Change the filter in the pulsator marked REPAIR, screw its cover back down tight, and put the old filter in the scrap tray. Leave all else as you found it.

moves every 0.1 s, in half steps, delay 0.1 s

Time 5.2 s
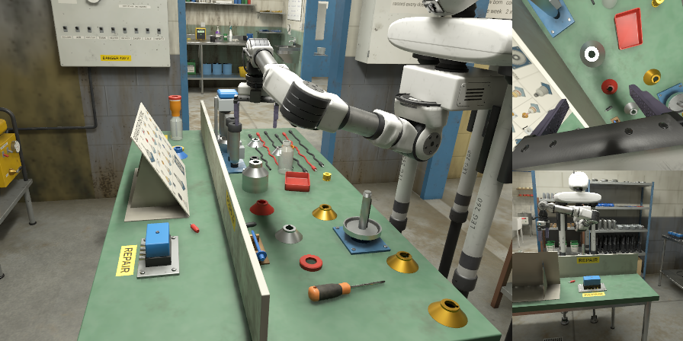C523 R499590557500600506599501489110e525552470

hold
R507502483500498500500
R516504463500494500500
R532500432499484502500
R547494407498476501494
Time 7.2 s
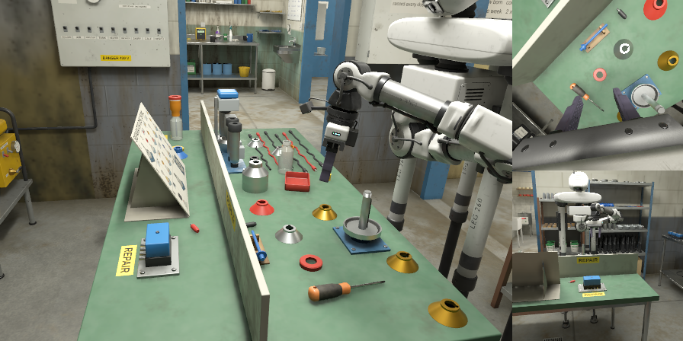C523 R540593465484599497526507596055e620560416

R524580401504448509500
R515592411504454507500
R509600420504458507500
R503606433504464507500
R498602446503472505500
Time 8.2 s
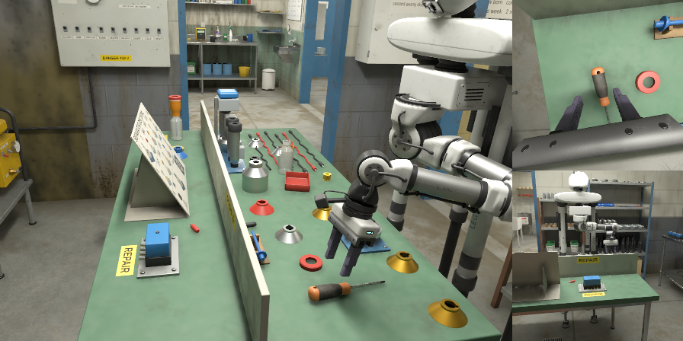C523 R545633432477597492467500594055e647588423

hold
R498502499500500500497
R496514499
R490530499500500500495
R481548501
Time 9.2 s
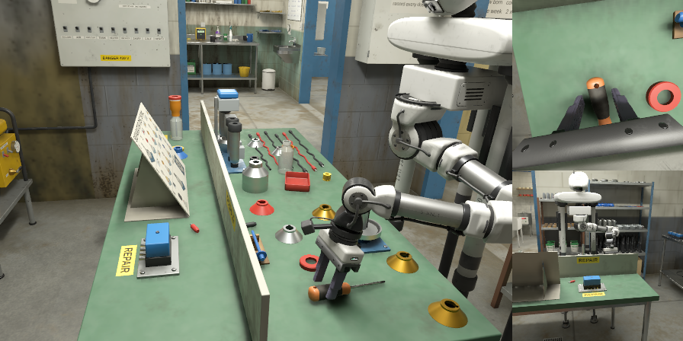C523 R539649431478597492467500595045e642596422

R496518499500500500500
hold
hold
R500498500500500500495
hold
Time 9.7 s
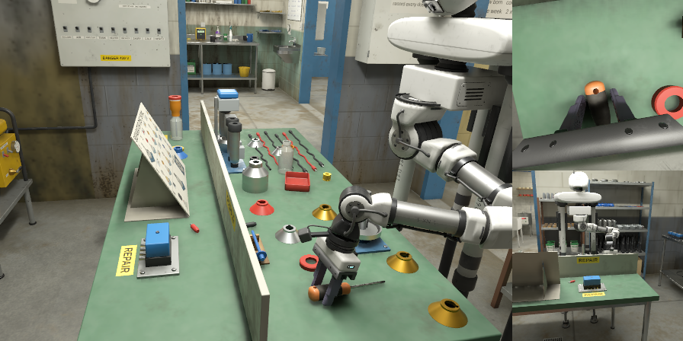C523 R538653431477597492467500595040e641598422

R500500500500500500495
hold
R500500500500500500495
hold
R500500500500500500495
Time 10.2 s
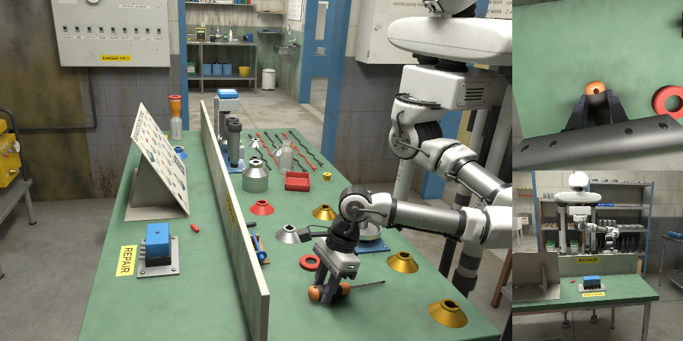C523 R538653431477597492467500595033e641598422

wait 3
R504482501
R508462502
R514432502498496501500
R514410502494490500500
R502390494487478501500
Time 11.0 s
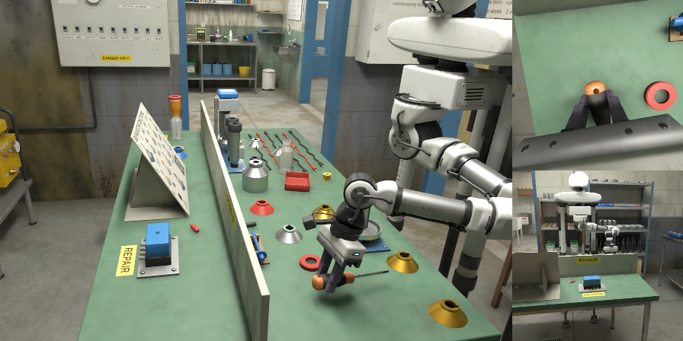C523 R540643431477597490465501594033e642595422

R483382485482466504500
R459382477485456510500e443438473
R437390473491450518500
R415408471502444525500
R399424469510442532500
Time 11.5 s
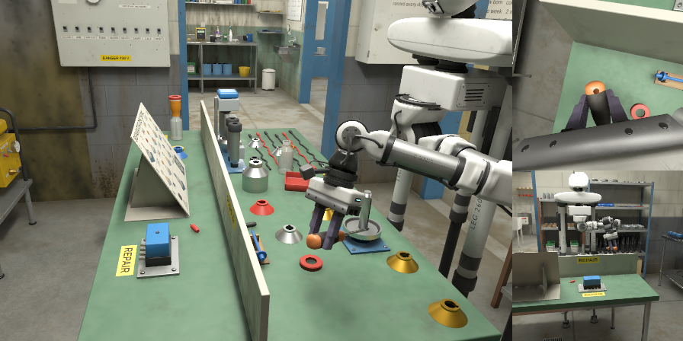C523 R533616428475593473438506578033e632579417

R386444470518440532500
R380458470523438531500
R376476469521436522500
R376486467517434515500
R378496468508434502500
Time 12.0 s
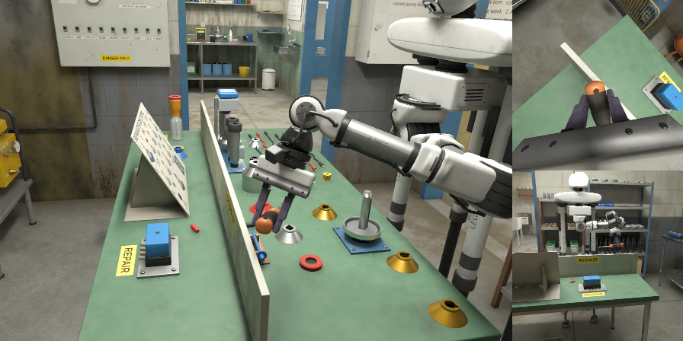C523 R501602419469591472407477528033e607574412

R383502467496434491500
R390510469481436478500e324442557
R398514471467442468500e316436586
R411520483458450464500e322446610
R424526497453460465500e330482625
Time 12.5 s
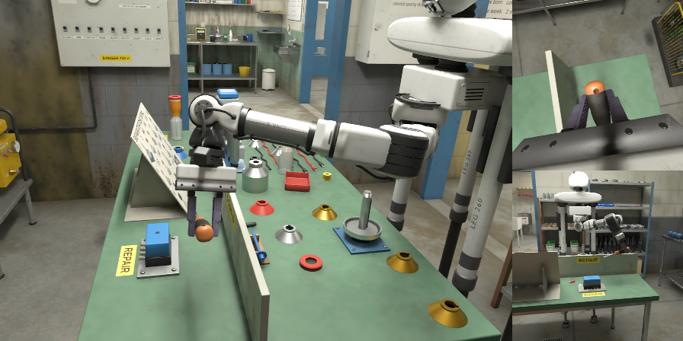C523 R472603412504587451404490475033e564562424

R441540520456470470500e360512622
R457552538465480476500e391532608
R469556546477490486500e429530581
R479550542491496494500e460524551
R486534531508500502500e482510520
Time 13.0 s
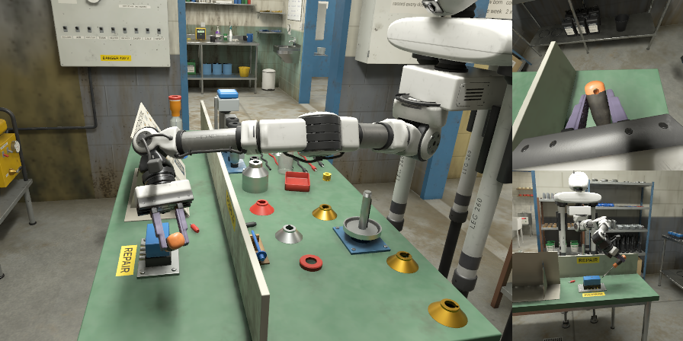C523 R459615420532566432410499457033e531564452

R490518522519500507500
R493502517531500514500
R493490517544500522500
R494482513550500523500
R494482513552500524500
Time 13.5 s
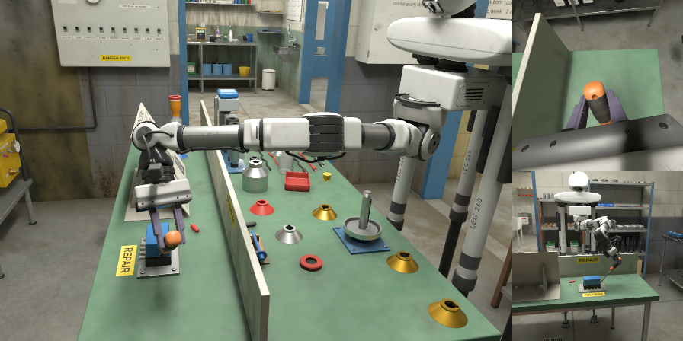C523 R457617425523584451410500457032e533563450

R492486516552500524505
R491486518552500524500
R491484518552500524500
R492484516551500526500
R491486518551500526500
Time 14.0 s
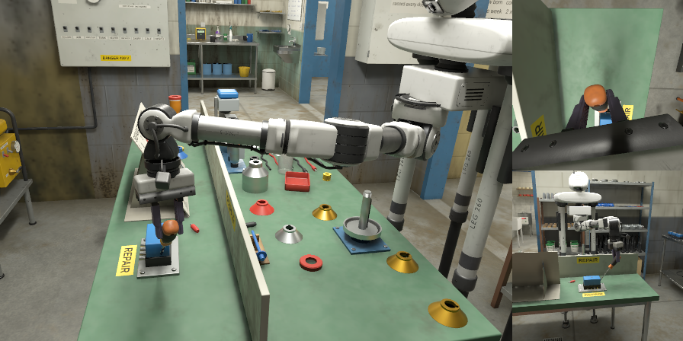C523 R455613429504600493410500457032e542563440

R491484518550500523500
R491484520550500523500
R491486518546500522500
R494490515539500518500
R495492511528500512500
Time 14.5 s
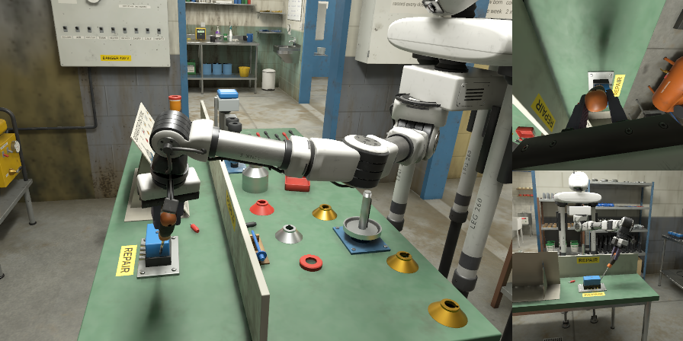C523 R453609434483593534410500457032e550571432

R498496508515500506500
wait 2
R499500502502500501500
hold
R495500511
R492494516
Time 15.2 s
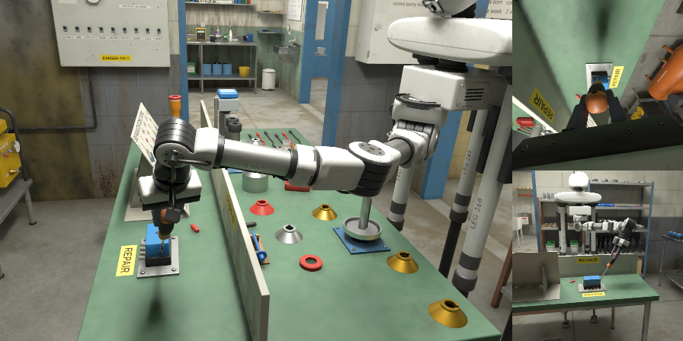C523 R452608435480588542410500457031e551574430

R498470506
R508442486501506502500
R521428477493526511500
R525432482484552523500
R530446497475574531500
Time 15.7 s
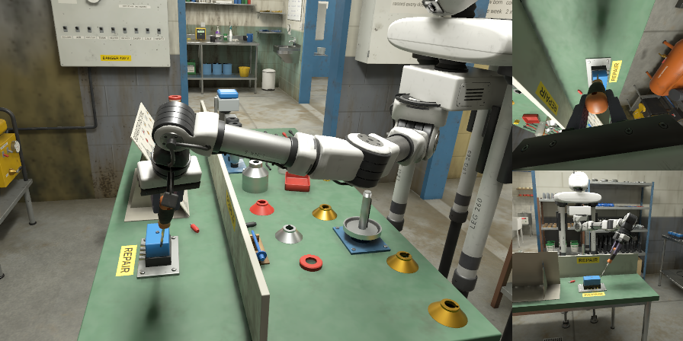C523 R453599434480588542407497464031e550569431

R532460511474588535500
R532472519472596536500
R529478522472598534500
R524484525473600532500
R522486526475600531500
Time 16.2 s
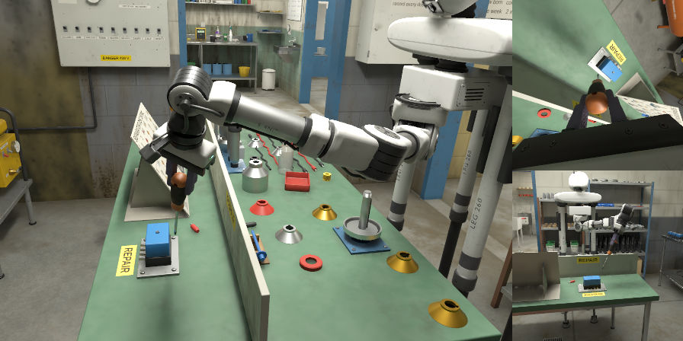C523 R461589437483592535414469541031e556564428

R518488527475600531500
R513490528476602529500
R508494531477602525500
R504494532479602523500e494486507
R500496531480604522500e491484510
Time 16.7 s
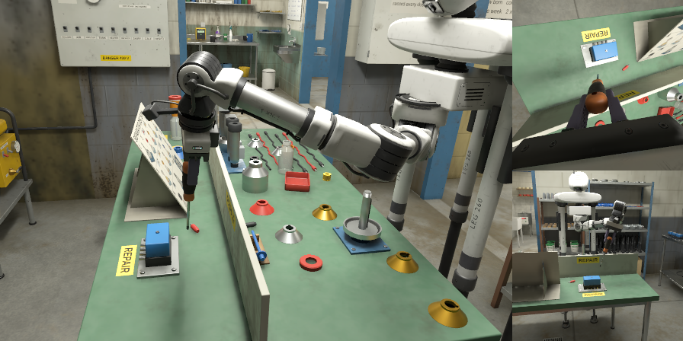C523 R465586443487595528481470594031e557564427

R495496528480604522500e486484513
R488500528480604520500e483480516
R485500525481604518500e478478519
R481502524481606516500
R478504519482606514500
